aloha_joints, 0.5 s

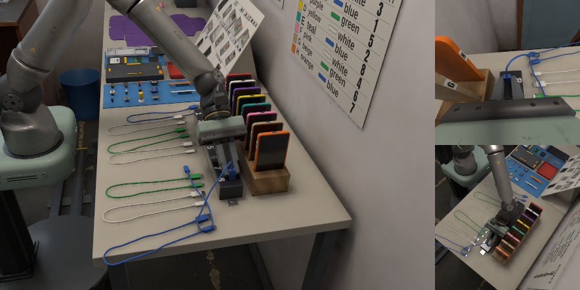R joints 7 32 -17 103 -67 42 -60, 539 -348 56, 7 -79 -61, -100 -6 -4, 15. Torso joints 361. Base. Camera 338 -1004 621, 20 79 -59, 97 -22 4
[0.118, 0.563, -0.293, 1.802, -1.164, 0.726, -1.054, 0.14, 0.361, 0.000, 0.000, 0.000]

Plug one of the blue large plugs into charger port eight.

[0.127, 0.556, -0.282, 1.796, -1.139, 0.730, -1.083, 0.27, 0.361, 0.000, 0.000, 0.000]
